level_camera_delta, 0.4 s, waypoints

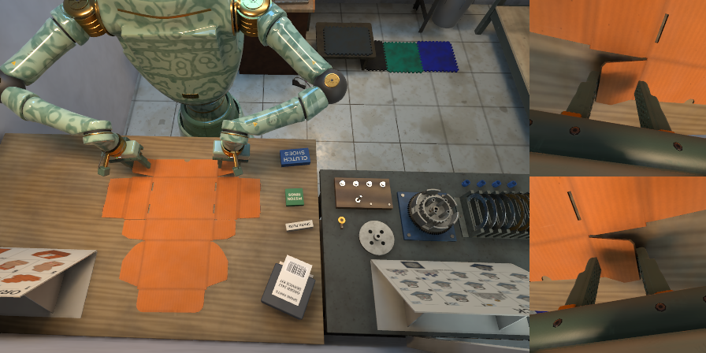R -433 952 475, 21 98 0, -98 21 1, 45. L -134 951 474, -21 98 0, -98 -21 0, 45. Base. Camera 984, -1 91 41, 100 1 0

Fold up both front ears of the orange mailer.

R527471500500500498499 L474472500500500502499 B500500500
